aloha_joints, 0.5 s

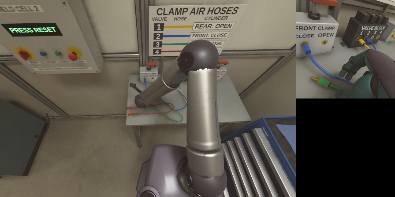R joints -24 49 28 113 71 -60 -9, 483 276 64, 32 20 -93, 84 -52 18, 24, tips 15 27 124, 24 66 126, 6 67 125, -10 41 66, -21 39 60. Torso joints 740. Base. Camera 9 173 762, 52 13 -84, 25 -97 0
[-0.424, 0.853, 0.489, 1.975, 1.240, -1.042, -0.159, 0.25, 0.015, 0.027, 0.124, 0.024, 0.066, 0.126, 0.006, 0.067, 0.125, -0.010, 0.041, 0.066, -0.021, 0.039, 0.060, 0.740, 0.000, 0.000, 0.000]

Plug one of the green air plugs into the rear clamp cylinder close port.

[-0.396, 0.913, 0.566, 1.714, 1.674, -1.036, -0.778, 0.26, 0.015, 0.027, 0.124, 0.024, 0.066, 0.126, 0.006, 0.067, 0.125, -0.010, 0.041, 0.066, -0.021, 0.039, 0.060, 0.740, 0.000, 0.000, 0.000]
